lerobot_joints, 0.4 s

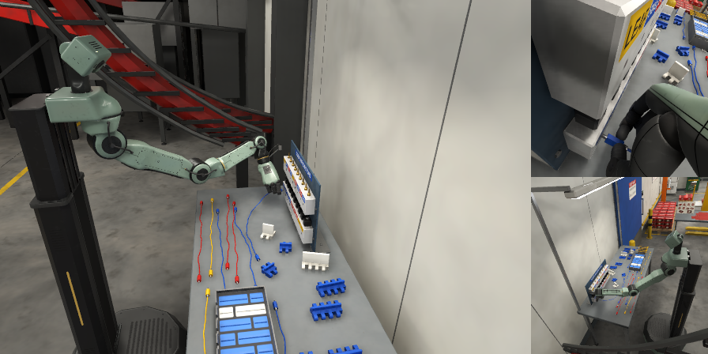R joints -25 53 53 -31 -104 116, 784 205 58, 31 17 -94, -4 -98 -19, 0, tips 22 42 129, 25 67 132, 8 54 76, -14 52 67. Torso joints 590. Base. Camera 387 -1327 885, 19 88 -43, 98 -21 1
{"j1.pos": -25.0, "j2.pos": 52.9, "j3.pos": 53.4, "j4.pos": -31.5, "j5.pos": -103.6, "j6.pos": 116.1, "grip.pos": 0, "thumb_x.pos": 22.4, "thumb_y.pos": 41.5, "thumb_z.pos": 128.7, "index_x.pos": 25.0, "index_y.pos": 67.1, "index_z.pos": 131.7, "middle_x.pos": 7.9, "middle_y.pos": 54.3, "middle_z.pos": 76.3, "ring_x.pos": -14.0, "ring_y.pos": 51.6, "ring_z.pos": 67.3, "t1.pos": 590.0, "forward.pos": 0.0, "left.pos": 0.0, "turn_left.pos": 0.0}

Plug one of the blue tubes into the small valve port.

{"j1.pos": -25.0, "j2.pos": 53.2, "j3.pos": 53.0, "j4.pos": -31.5, "j5.pos": -103.3, "j6.pos": 116.2, "grip.pos": 0, "thumb_x.pos": 24.0, "thumb_y.pos": 52.6, "thumb_z.pos": 123.7, "index_x.pos": 26.4, "index_y.pos": 56.2, "index_z.pos": 124.6, "middle_x.pos": 7.9, "middle_y.pos": 53.8, "middle_z.pos": 76.6, "ring_x.pos": -14.2, "ring_y.pos": 51.8, "ring_z.pos": 67.7, "t1.pos": 590.1, "forward.pos": 0.1, "left.pos": 0.0, "turn_left.pos": 0.0}
